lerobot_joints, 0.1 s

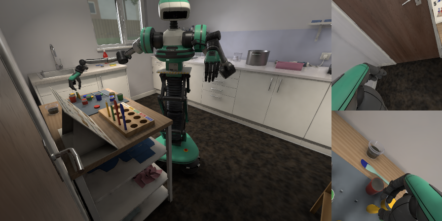R joints -20 58 45 59 68 -56 -24, 277 -785 955, -1 -1 -100, 87 -49 -1, 17, tips 15 31 125, 24 63 125, 6 63 126, -10 41 66, -22 39 60. L joints 19 40 0 132 39 -104 27, 420 267 1128, 0 0 -100, -100 0 0, 96, tips 15 12 123, 21 -106 124, 4 -106 125, -13 -107 122, -28 -104 102. Torso joints 376. Base. Camera 1271 239 1347, -86 -22 -46, -23 97 -3
{"right_j1.pos": -20.2, "right_j2.pos": 58.1, "right_j3.pos": 45.3, "right_j4.pos": 58.8, "right_j5.pos": 68.2, "right_j6.pos": -56.0, "right_j7.pos": -24.2, "right_grip.pos": 18, "right_thumb_x.pos": 14.8, "right_thumb_y.pos": 30.9, "right_thumb_z.pos": 124.6, "right_index_x.pos": 23.9, "right_index_y.pos": 62.8, "right_index_z.pos": 125.4, "right_middle_x.pos": 6.1, "right_middle_y.pos": 62.9, "right_middle_z.pos": 125.8, "right_ring_x.pos": -9.7, "right_ring_y.pos": 40.6, "right_ring_z.pos": 65.9, "right_little_x.pos": -21.5, "right_little_y.pos": 39.3, "right_little_z.pos": 59.7, "left_j1.pos": 18.8, "left_j2.pos": 40.3, "left_j3.pos": 0.4, "left_j4.pos": 132.4, "left_j5.pos": 39.3, "left_j6.pos": -104.0, "left_j7.pos": 26.6, "left_grip.pos": 100, "left_thumb_x.pos": 15.0, "left_thumb_y.pos": 12.0, "left_thumb_z.pos": 123.1, "left_index_x.pos": 21.1, "left_index_y.pos": -105.7, "left_index_z.pos": 124.2, "left_middle_x.pos": 4.0, "left_middle_y.pos": -106.2, "left_middle_z.pos": 125.3, "left_ring_x.pos": -12.6, "left_ring_y.pos": -106.9, "left_ring_z.pos": 121.5, "left_little_x.pos": -28.2, "left_little_y.pos": -104.4, "left_little_z.pos": 102.2, "t1.pos": 376.5, "forward.pos": 0.0, "left.pos": 0.0, "turn_left.pos": 0.0}

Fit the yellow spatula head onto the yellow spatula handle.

{"right_j1.pos": -19.7, "right_j2.pos": 57.9, "right_j3.pos": 44.8, "right_j4.pos": 58.3, "right_j5.pos": 68.2, "right_j6.pos": -55.3, "right_j7.pos": -24.4, "right_grip.pos": 18, "right_thumb_x.pos": 14.7, "right_thumb_y.pos": 31.0, "right_thumb_z.pos": 124.6, "right_index_x.pos": 23.9, "right_index_y.pos": 62.9, "right_index_z.pos": 125.4, "right_middle_x.pos": 6.1, "right_middle_y.pos": 62.8, "right_middle_z.pos": 125.7, "right_ring_x.pos": -9.7, "right_ring_y.pos": 39.9, "right_ring_z.pos": 65.4, "right_little_x.pos": -20.9, "right_little_y.pos": 39.3, "right_little_z.pos": 59.3, "left_j1.pos": 18.8, "left_j2.pos": 40.3, "left_j3.pos": 0.4, "left_j4.pos": 132.4, "left_j5.pos": 39.3, "left_j6.pos": -104.0, "left_j7.pos": 26.6, "left_grip.pos": 100, "left_thumb_x.pos": 15.0, "left_thumb_y.pos": 12.0, "left_thumb_z.pos": 123.1, "left_index_x.pos": 21.1, "left_index_y.pos": -105.7, "left_index_z.pos": 124.2, "left_middle_x.pos": 4.0, "left_middle_y.pos": -106.2, "left_middle_z.pos": 125.3, "left_ring_x.pos": -12.6, "left_ring_y.pos": -106.9, "left_ring_z.pos": 121.5, "left_little_x.pos": -28.2, "left_little_y.pos": -104.4, "left_little_z.pos": 102.2, "t1.pos": 376.5, "forward.pos": 0.1, "left.pos": -0.1, "turn_left.pos": 0.0}
